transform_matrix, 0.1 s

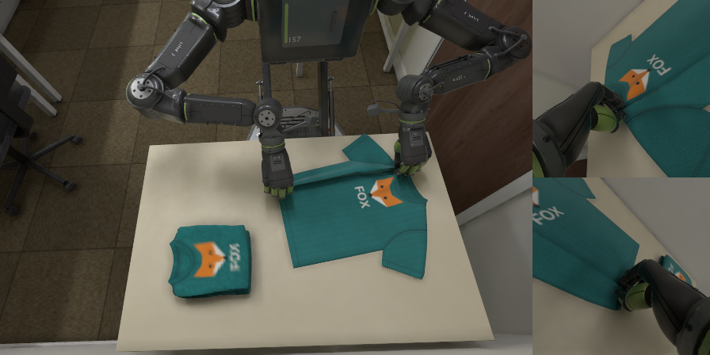R 449 -98 16, 1 1 -100, 99 14 1, 0, tips 17 45 121, 20 60 125, 3 55 124, -12 53 122, -28 55 110. L 407 226 15, 0 1 -100, -99 -14 -1, 0, tips 14 -49 120, 21 -58 125, 4 -56 124, -12 -53 122, -28 -55 109. Base. Camera 790 -128 780, -44 -2 -90, 4 100 -4
right matrix: -0.140 0.990 0.010 0.449 0.990 0.140 0.009 -0.098 0.007 0.011 -1.000 0.016; gripper: 0.000; thumb: 0.017 0.045 0.121; index: 0.020 0.060 0.125; middle: 0.003 0.055 0.124; ring: -0.012 0.053 0.122; little: -0.028 0.055 0.110
left matrix: 0.137 -0.991 0.005 0.407 -0.991 -0.137 0.009 0.226 -0.008 -0.006 -1.000 0.015; gripper: 0.000; thumb: 0.014 -0.049 0.120; index: 0.021 -0.058 0.125; middle: 0.004 -0.056 0.124; ring: -0.012 -0.053 0.122; little: -0.028 -0.055 0.109
base: 0.000 0.000 0.000

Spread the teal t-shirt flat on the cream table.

right matrix: -0.141 0.990 0.002 0.449 0.990 0.141 0.005 -0.098 0.005 0.003 -1.000 0.012; thumb: 0.021 0.079 0.100; index: 0.019 0.034 0.113; middle: 0.004 0.046 0.120; ring: -0.012 0.052 0.122; little: -0.028 0.054 0.110
left matrix: 0.137 -0.991 -0.004 0.407 -0.991 -0.137 0.009 0.226 -0.010 0.003 -1.000 0.011; thumb: 0.021 -0.080 0.100; index: 0.019 -0.035 0.114; middle: 0.005 -0.045 0.119; ring: -0.012 -0.052 0.122; little: -0.027 -0.054 0.109
